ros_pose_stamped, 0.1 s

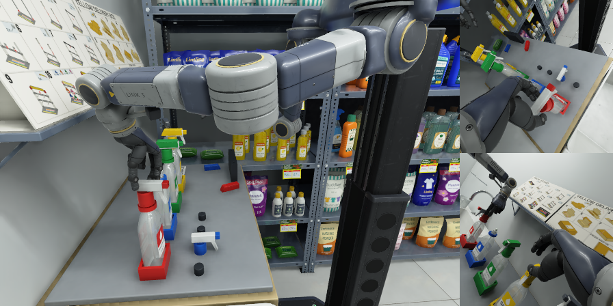R 454 -315 356, 48 42 -77, 58 50 64, 27, tips 15 26 125, 24 67 126, 7 68 125, -10 40 66, -21 39 59. L 565 137 284, 12 25 -96, 42 87 27, 38, tips 16 -20 124, 23 -74 126, 6 -73 125, -10 -41 63, -22 -39 58. Base. Camera 384 679 563, -5 -93 -36, -100 5 -1
right_pose: {position: {x: 0.4542, y: -0.3145, z: 0.3562}, orientation: {x: 0.390, y: 0.855, z: 0.311, w: 0.141}}
right_gripper: {position: 0.0267}
right_thumb: {thumb_x: 0.0146, thumb_y: 0.0257, thumb_z: 0.1245}
right_index: {index_x: 0.0237, index_y: 0.0672, index_z: 0.1258}
right_middle: {middle_x: 0.0067, middle_y: 0.0676, middle_z: 0.1252}
right_ring: {ring_x: -0.0103, ring_y: 0.0404, ring_z: 0.0663}
right_little: {little_x: -0.0212, little_y: 0.0391, little_z: 0.0593}
left_pose: {position: {x: 0.5653, y: 0.1373, z: 0.2843}, orientation: {x: 0.220, y: 0.966, z: 0.135, w: 0.031}}
left_gripper: {position: 0.0383}
left_thumb: {thumb_x: 0.0161, thumb_y: -0.0199, thumb_z: 0.1241}
left_index: {index_x: 0.0234, index_y: -0.0739, index_z: 0.1260}
left_middle: {middle_x: 0.0060, middle_y: -0.0726, middle_z: 0.1253}
left_ring: {ring_x: -0.0100, ring_y: -0.0407, ring_z: 0.0634}
left_little: {little_x: -0.0218, little_y: -0.0388, little_z: 0.0578}
base: {forward: 0.0000, left: 0.0000, turn_left: 0.000}

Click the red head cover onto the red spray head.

right_gripper: {position: 0.0263}
right_thumb: {thumb_x: 0.0146, thumb_y: 0.0250, thumb_z: 0.1245}
right_middle: {middle_x: 0.0067, middle_y: 0.0677, middle_z: 0.1252}
right_little: {little_x: -0.0215, little_y: 0.0389, little_z: 0.0594}
left_pose: {position: {x: 0.5654, y: 0.1373, z: 0.2843}, orientation: {x: 0.220, y: 0.966, z: 0.135, w: 0.031}}
left_gripper: {position: 0.0379}
left_thumb: {thumb_x: 0.0156, thumb_y: -0.0206, thumb_z: 0.1243}
left_index: {index_x: 0.0234, index_y: -0.0728, index_z: 0.1250}
left_middle: {middle_x: 0.0060, middle_y: -0.0733, middle_z: 0.1254}
left_ring: {ring_x: -0.0100, ring_y: -0.0407, ring_z: 0.0654}
left_little: {little_x: -0.0209, little_y: -0.0395, little_z: 0.0598}
